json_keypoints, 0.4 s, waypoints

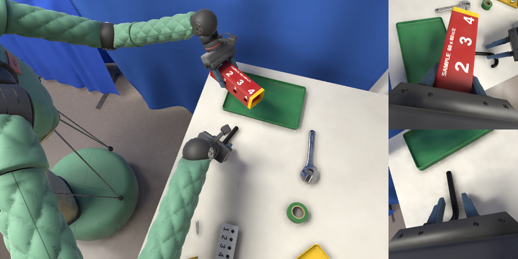R 560 -488 30, 64 15 -75, 23 -97 0, 40. L 707 -345 127, 3 -65 -76, -100 -5 0, 60. Camera 239 -780 913, 27 40 -88, 79 -62 -3
{"right": {"points": [482.4, -506.1, 119.8, 552.7, -458.7, 29.7, 566.7, -517.3, 30.0]}, "left": {"points": [702.4, -267.4, 219.0, 666.6, -346.8, 127.2, 746.5, -342.9, 127.5]}}

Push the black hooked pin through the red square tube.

{"right": {"points": [484.0, -504.2, 109.7, 554.3, -456.6, 19.7, 568.5, -515.2, 20.0]}, "left": {"points": [703.0, -265.2, 220.3, 671.4, -345.0, 129.4, 741.3, -342.4, 129.7]}}
